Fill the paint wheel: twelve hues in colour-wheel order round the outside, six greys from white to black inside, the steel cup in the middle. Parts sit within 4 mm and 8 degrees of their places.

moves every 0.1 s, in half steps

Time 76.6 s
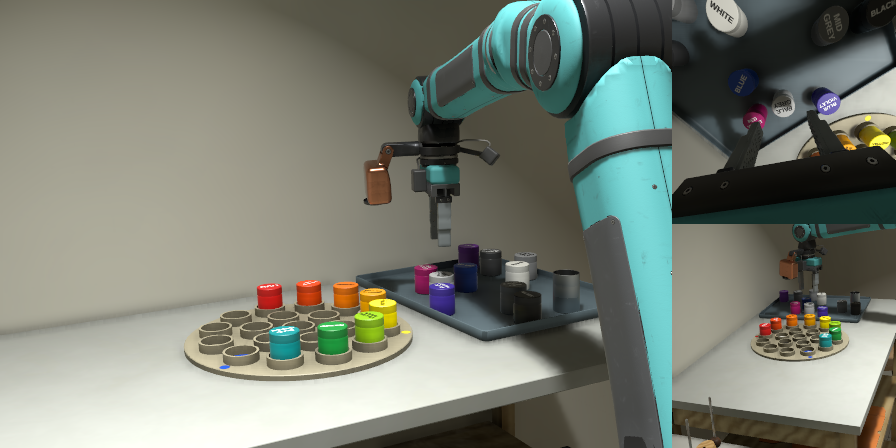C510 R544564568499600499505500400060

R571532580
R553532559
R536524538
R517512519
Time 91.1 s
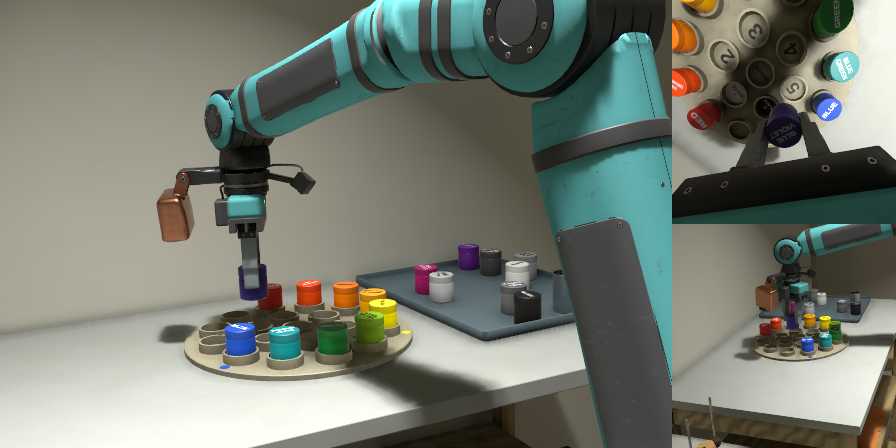C510 R465567517501600500505500400040

R422512467
R445510477
R473504488
hold
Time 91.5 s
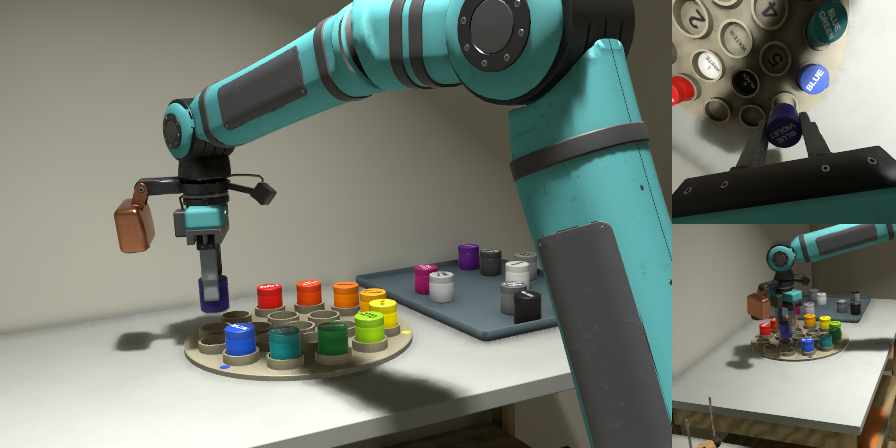C510 R454569512500600500505500400040

hold
hold
R502496498
hold
R504496498
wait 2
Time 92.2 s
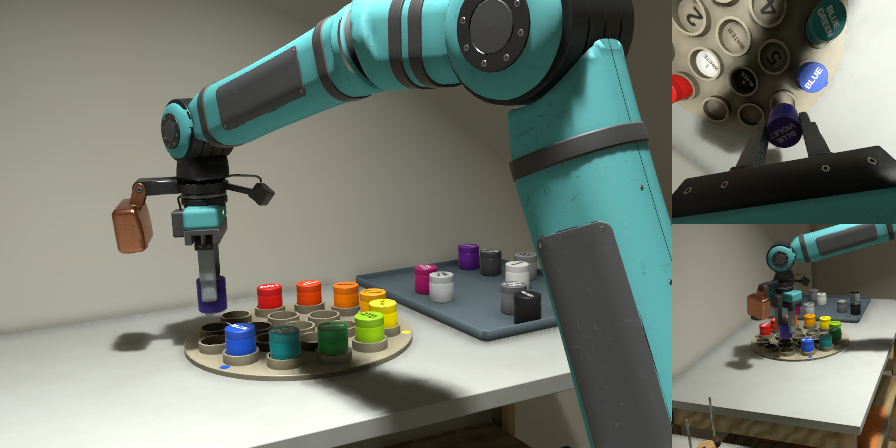C510 R453569512500600500505500400040

hold
R504514500
R504534500
R502552500
